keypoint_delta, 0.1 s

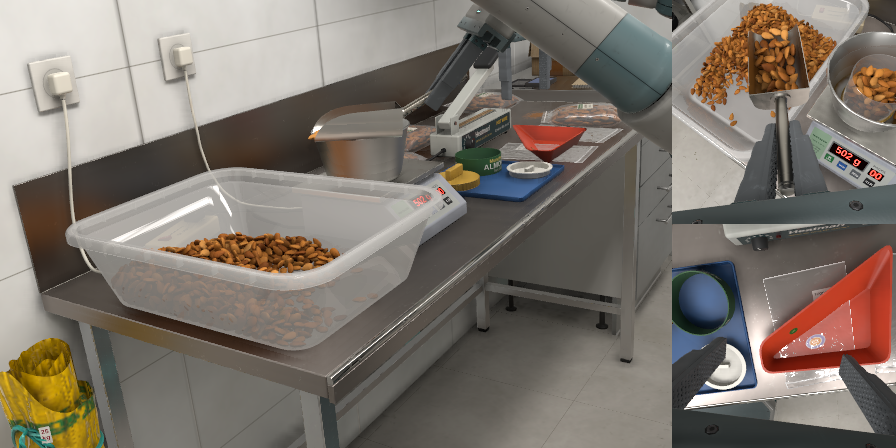R 417 339 1800, 0 100 0, 79 0 62, 128. L 135 234 1234, -65 76 -5, -9 -1 100, 14. Base. Camera 508, -3 33 94, 99 10 0

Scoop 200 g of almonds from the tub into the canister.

R500500500500500500500500500 L463507472511508472512508500 B500500500
